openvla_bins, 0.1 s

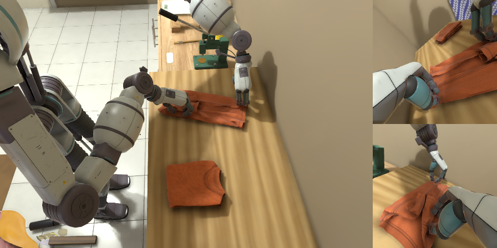R -32 -57 1170, 11 47 88, 99 -3 -11, 26, tips 23 36 153, 30 82 154, 6 82 155. L 236 -105 1208, 12 63 76, -6 -76 64, 5, tips 21 -46 153, 30 -71 154, 6 -71 154. Base. Camera 922, 0 -60 -80

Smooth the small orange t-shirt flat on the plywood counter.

127 130 126 128 127 125 62 128 127 128 128 128 128 128 128 128 126 128 128 129 125 126 14 128 128 128 128 127 128 128 128 128 128 128 128
